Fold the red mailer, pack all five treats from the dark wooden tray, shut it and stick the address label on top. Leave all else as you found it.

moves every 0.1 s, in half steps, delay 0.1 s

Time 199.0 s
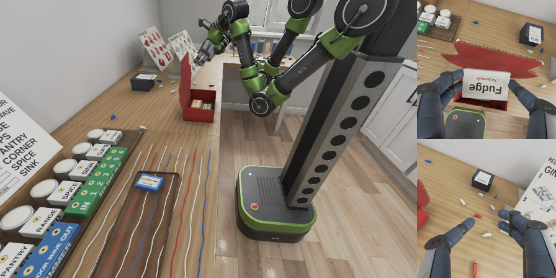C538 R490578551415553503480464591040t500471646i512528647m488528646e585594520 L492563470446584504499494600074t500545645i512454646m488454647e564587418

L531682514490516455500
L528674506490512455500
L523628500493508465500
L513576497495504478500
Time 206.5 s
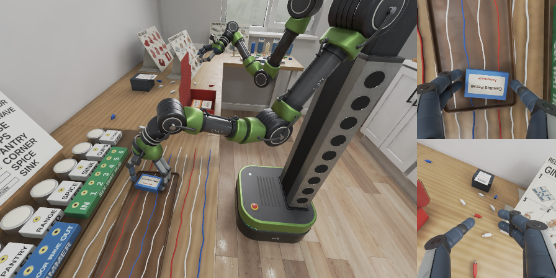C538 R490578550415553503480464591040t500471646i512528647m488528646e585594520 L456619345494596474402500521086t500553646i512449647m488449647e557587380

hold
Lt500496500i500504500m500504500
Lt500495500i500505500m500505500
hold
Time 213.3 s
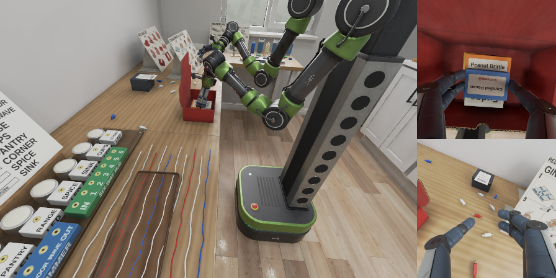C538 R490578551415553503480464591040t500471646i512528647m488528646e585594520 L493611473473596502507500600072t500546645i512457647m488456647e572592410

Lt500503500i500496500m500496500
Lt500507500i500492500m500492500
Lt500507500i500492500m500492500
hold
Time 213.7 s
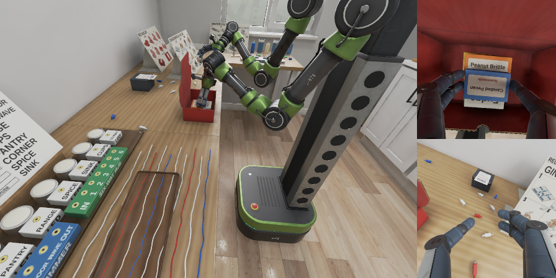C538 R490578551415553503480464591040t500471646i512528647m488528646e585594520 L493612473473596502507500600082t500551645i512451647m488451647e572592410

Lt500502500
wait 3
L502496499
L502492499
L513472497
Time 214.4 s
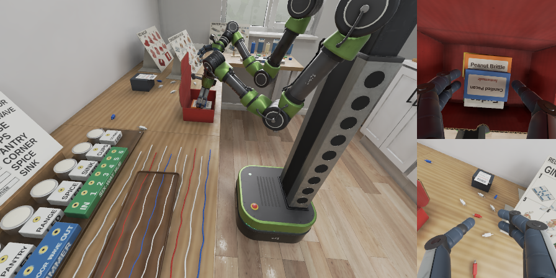C538 R490578551415553503480464591040t500471646i512528647m488528646e585594520 L493611473473596502507500600090t500554645i512447647m488447647e572592410

L530438496
L545414495
L546406494
L537422496
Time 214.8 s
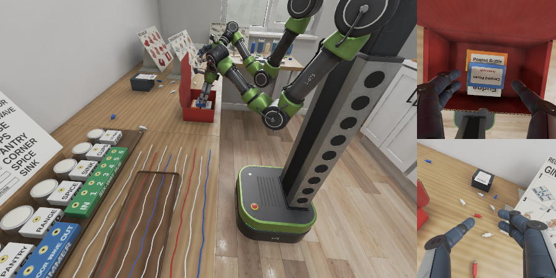C538 R490578551415553503480464591040t500471646i512528647m488528646e585594520 L498601473473596502508500600090t500554645i512447647m488447647e572592411

hold
L513476497
hold
hold
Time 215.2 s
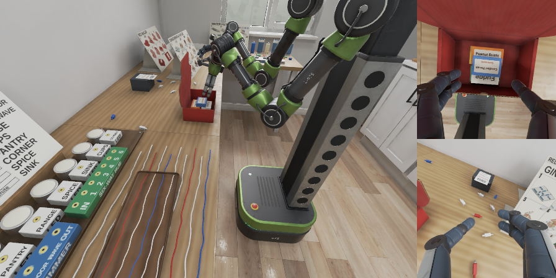C538 R490578551415553503480464591040t500471646i512528647m488528646e585594520 L501595473473596502507500600090t500554645i512447647m488447647e571591412

hold
hold
B497498500
B487494500
L502498499 B473488499
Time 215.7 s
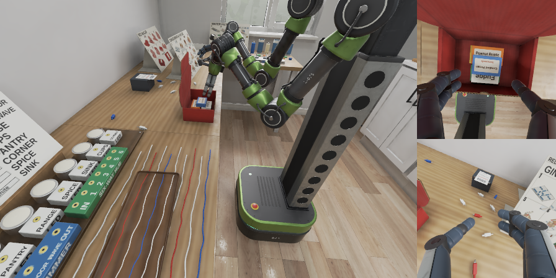C538 R490578551416553503480464591040t500471646i512528647m488528646e586594520 L501595473474596502507500600090t500554645i512447647m488447647e571591412

B459482499
B450477499
B446475499
B447475499
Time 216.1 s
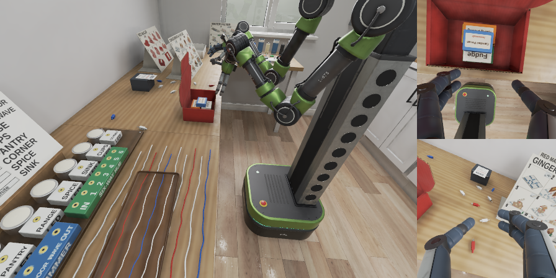C538 R509577558415553503481464591040t500471646i512528647m488528646e601594526 L520595480473596502508500600090t500554645i512447647m488447647e587592418

B452478499
B462482499
B475488499
B489495499
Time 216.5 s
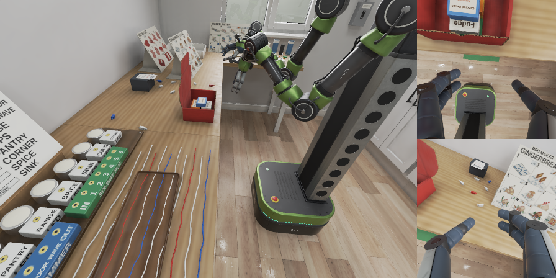C538 R529578566415553503481464592040t500471646i512528647m488528646e622594534 L539595488473596502508500600090t500554645i512447647m488447647e607591426

hold
hold
hold
hold
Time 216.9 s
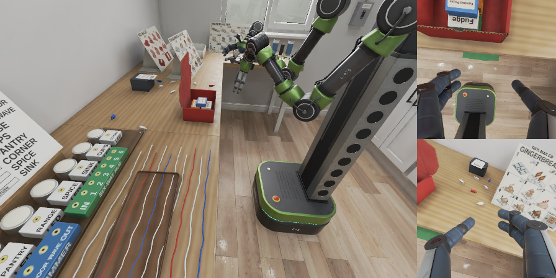C538 R529578566416554503481464591040t500471646i512528647m488528646e625594535 L539595488474596502508500600090t500554645i512447647m488447647e609591427

hold
hold
hold
hold
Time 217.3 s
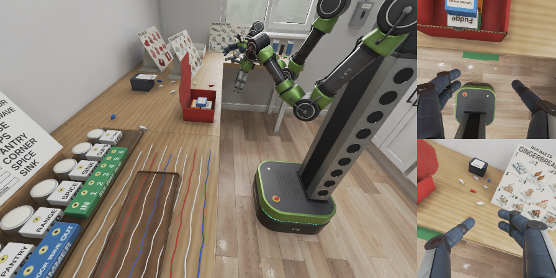C538 R530578567415553503481464592040t500471646i512528647m488528646e625594535 L540595488473596502508500600090t500554645i512447647m488447647e610591427

hold
hold
hold
R483508447493500491500t500504500i500496500m500496500 L464470483490516529500t500495500i500504499m500503499
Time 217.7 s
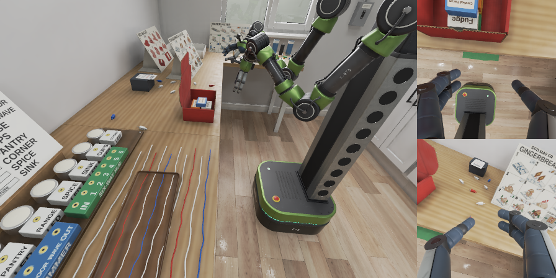C538 R530578566415553503481464591040t500471646i512528647m488528646e625594535 L540595488473596502508500600090t500554645i512447647m488447647e610591427

R465518395484502480500t500508498i500494499m500495499 L423442467477534554500t500487500i500511499m500510499
R449528349479506471500t500504500i500497500m500497500 L391416453463550575500i500512500m500511500
R443534328480510465500t500509498i500493499m500494499 L382408445452556581500t500490500i500506500m500512500
R442538324480512462500t500499500i500500501m500500501 L388410446441560577500i500505500m500504500
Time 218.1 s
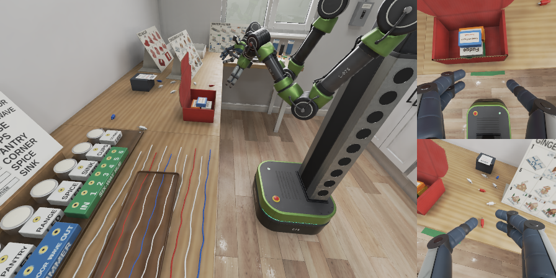C538 R524581552421562501480473594030t500476645i512524646m488524646e623594532 L528587484450586498523516596069t500543645i512457646m488456647e607591428

R442538324480514462500t500498500i500501500 L398414448433560573500t500497500i500503500m500502500
R443538323480516462500 L406422455426562564500t500496500i500504500m500503500
R445538321480520462500m500501500 L414428459421564558500t500490499i500508500m500508500
R449538323477536465500 L419434465416566549500t500497500i500502500m500503500
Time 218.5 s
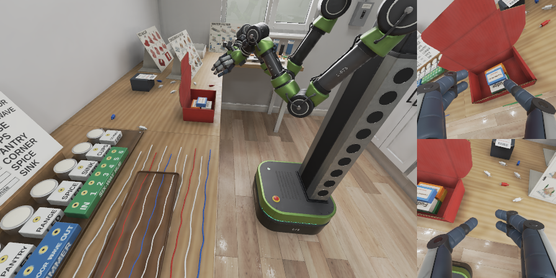C538 R516588526435576499483486598031t500476645i512524647m488524647e617593526 L511574476420559494537557573061t500538645i512461646m488460647e603589430

R453540335477550467500 L423440467413566541500t500502500
R458550380483546478500 L427444466410566531500m500498500
R462564430488530489500 L431450468411562522500
R468576472 L430464479432544513500t500502500
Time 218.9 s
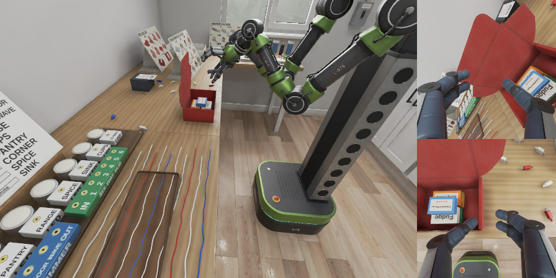C538 R508596502450586504505498600032t500475645i512524646m488524647e611592517 L497563470408538503538591519058t500538645i512462646m488463647e596585432

R475584494 L426478490458526508500
R483588501 L423490500
R488586502 L421496504
R494564499 L421496504
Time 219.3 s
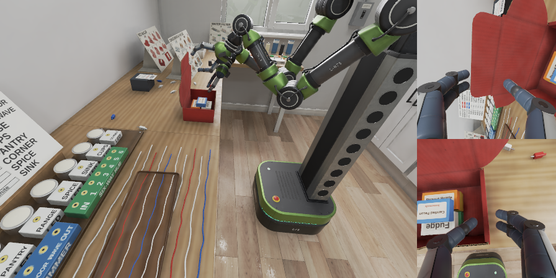C538 R504608501450587504507500600032t500475645i512524646m488524647e613592517 L487561469407536507536593498059t500539645i512462646m488462647e590581433

L426498503
L446498502
hold
hold
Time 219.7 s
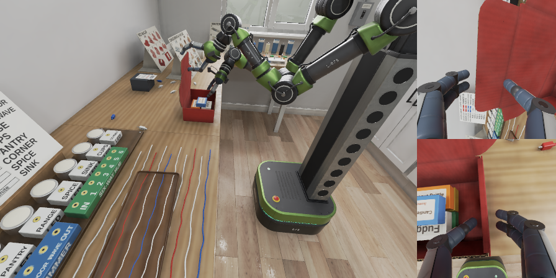C538 R504614501450586504507500600032t500475645i512524646m488524647e615593517 L476561470407536507536593497059t500539645i512462646m488462647e583576435

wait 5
L503500500
hold
hold
Rt500504500i500495500m500495500 L503506500
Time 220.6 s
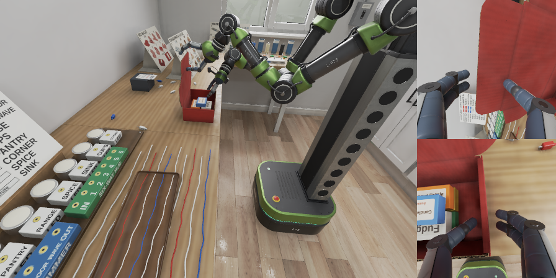C538 R504614501450586504507500600032t500475645i512524646m488524647e615593517 L475561470407536507536593497059t500539645i512462646m488462647e583575435

L502514499
Rm500495500 L503522498
Rt500504500i500495500m500495500 L503526498
Rt500504500i500495500m500495500 L502526496
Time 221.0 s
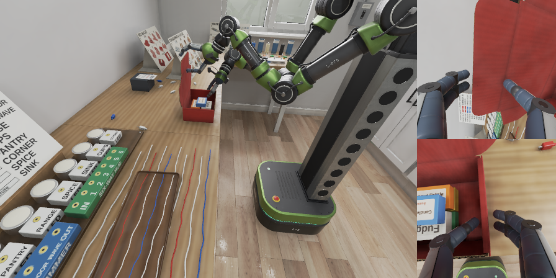C538 R504614501450586504507500600023t500479645i512520646m488519647e615593517 L475563470407536507536593497059t500539645i512462646m488462647e583576434

Ri500495500m500495500 L502524496
Rt500504500i500495500m500495500
Rt500504500i500495500m500495500 L502510499
Ri500495500m500495500
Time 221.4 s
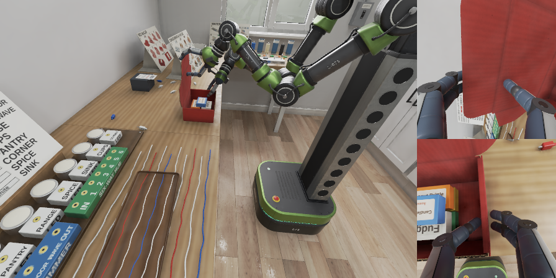C538 R504614501450586504507500600013t500483645i512514647m488514647e615593517 L475567469407536507536593497060t500539645i512462646m488462647e585578433

Rt500504500i500495500m500495500 L503502500500500503500
Rt500499500i500495500m500495500 L510502500502500519500
Ri500495500m500499500 L516506498503500536500
Rt500511495i500491496m500491496 L523510497505500552500
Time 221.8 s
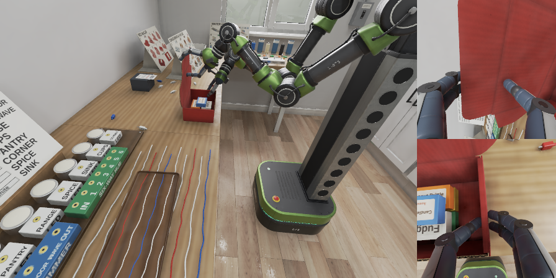C538 R504614501450586504507500600008t500485645i512510647m488510647e615593517 L476567470406532507532595498060t500539645i512462646m488462647e586578433

R502498499t500524488i500484491m500483491 L525512496504500560500
Rt500532481i500477486m500476486 L525516496504500563500
Rt500530482 L523520497505500565500
Rt500529483 L522526495505500567500t500501501
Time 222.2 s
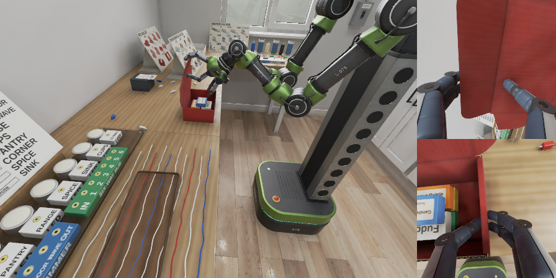C538 R504614501450586504507500600003t500488644i512508646m488508646e615593517 L479569469400500507500600500060t500538645i512461646m488461647e602589427

L525532496504500563500i500502500m500502500
L530544496t500503501
L534556498501500517500i500503500
L536568497498502488500t500505501m500504500
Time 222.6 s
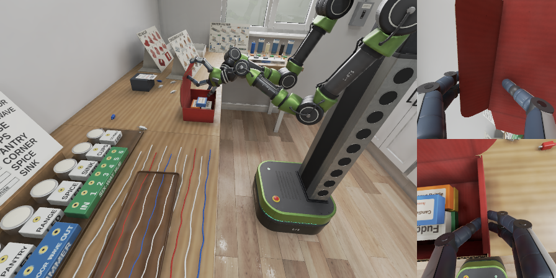C538 R504614501450586504507500600003t500488644i512508646m488508646e615593517 L483573469403475507475597502062t500538646i512459647m488459647e612593422

L533578497498500466500i500505500m500506499
L523580497496500450500t500500499i500506500
L509576498495500445500t500499499i500507500m500507499
L503558500495500455500i500508500m500508499
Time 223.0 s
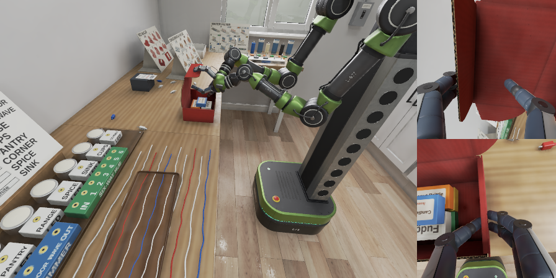C538 R504614501450586504507500600003t500488644i512508646m488508646e615593517 L487583469401491507491600501065t500540646i512458647m488458647e615594421

L504536499498500471500t500499500i500509500m500509499
L529508498m500510499
L555484495i500509499
L581476492i500508499
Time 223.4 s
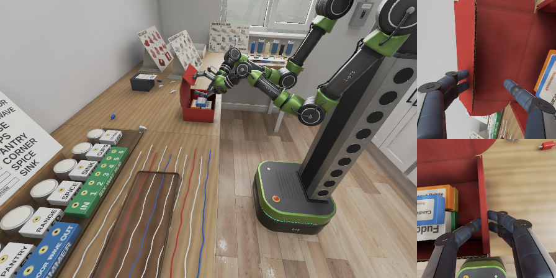C538 R504614501450586504507500600003t500488644i512508646m488508646e615593517 L488588469400506507506600500059t500539645i512462647m488463646e612593422

L595478491m500504500
L601494492i500503500m500502501
L598506491i500499500m500498501
L572510494i500495500m500495501
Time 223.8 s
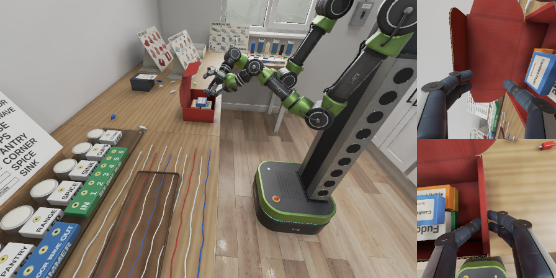C538 R504614501450586504507500600003t500488644i512508646m488508646e615593517 L502586468400507507507600500054t500539645i512468646m488467646e620596418

L543506496i500494500
hold
Lm500498500
hold
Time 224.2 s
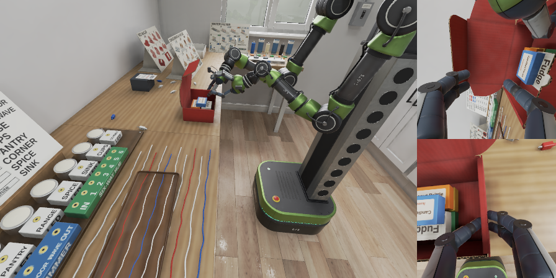C538 R504614501450586504507500600003t500488644i512508646m488508646e615593517 L509587467400507507507600500059t500539645i512462646m488463647e627597414

hold
Rt500515493i500488494m500488494 L518494494524510504500t500495500i500505500m500505500
Rt500501500i500499500m500499500 L528490488549520507500i500509500
Rt500499500i500501500m500501500 L527486486567522495500t500495500i500505500m500505500
Rt500497500i500502500m500502500 L516482482575518479500t500495500i500505500m500505500
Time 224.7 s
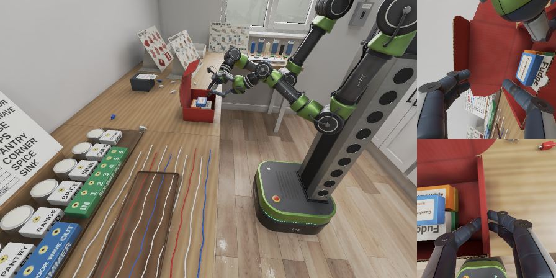C538 R504614501450586504507500600005t500486644i512509646m488509646e615593517 L511587467401504513506599512051t500535645i512467646m488466647e632598410

Rt500497499i500503499m500503499 L496478463576514460500t500495500i500504500m500505500
R500494500t500492500i500511500m500511500 L482478435573510447500t500499500i500501500m500501500
R500472500t500484501i500518500m500518500 L471474396569510445500t500491498i500507499m500507498
R502446499t500488501i500515500m500515500 L469474364563508447500t500498500i500501500m500502500
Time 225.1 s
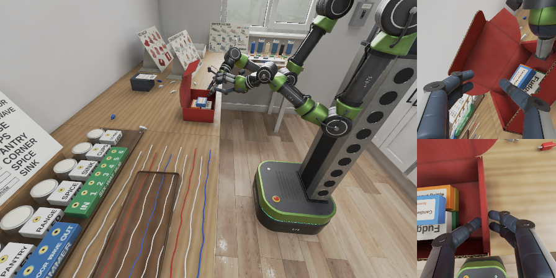C538 R504614501450586504507500600013t500483644i512513646m488513646e615593517 L511585462403514522522587544044t500531645i512471646m488470647e632598409

R502424499t500493501m500510500 L465478344558506454500t500492498i500506499m500506499
R498414504500496500500i500504500m500504500 L461484335552506459500t500502501i500499501m500499501
R477416536498472501500 L446498339547508463500
R454422570499446506500 L426510349544510462500
